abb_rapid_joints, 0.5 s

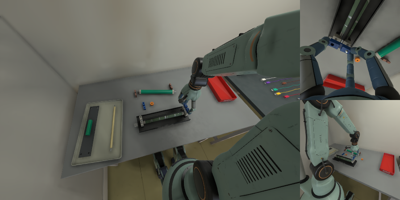R joints 15 -4 129 5 44 -18, 305 -83 92, 0 1 -100, 100 -1 0, 36, tips 0 -62 147, 6 6 146, -7 5 146. Torso joints 153. Base. Head -14 56. Camera 51 193 591, 54 -14 -83, -24 -97 0
MoveAbsJ [15.4,-3.8,128.7,4.9,44.4,-18.0], vmax, fine, tool0;
g_MoveTo 36.5;
Set_thumb [0.0,-61.7,147.2];
Set_index [6.0,5.6,146.3];
Set_middle [-6.9,5.4,146.1];
Set_torso [152.6];
Set_base [0.0,0.0,0.0];
Set_head [-14.1,56.0];

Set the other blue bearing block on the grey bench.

MoveAbsJ [15.6,-6.9,126.1,4.5,50.1,-17.7], vmax, fine, tool0;
g_MoveTo 21.6;
Set_thumb [0.0,-50.1,147.6];
Set_index [2.2,-0.3,143.3];
Set_middle [-1.7,-0.9,142.0];
Set_base [-0.2,0.1,0.0];
